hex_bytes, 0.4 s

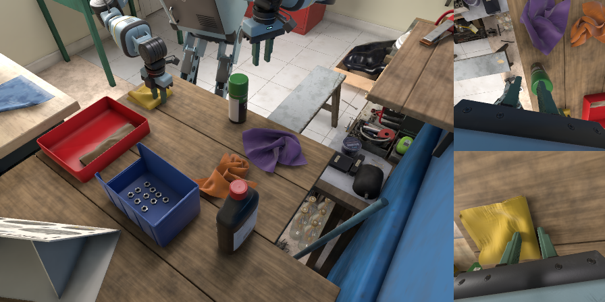R -263 732 912, -8 100 6, 82 10 -56, 32. L 97 496 795, 0 100 0, -87 0 -49, 30. Base. Camera 750, -1 75 66, 100 1 0

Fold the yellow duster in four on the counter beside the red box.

7FD7FA839800800800CF5800800800800800800BA8800800800
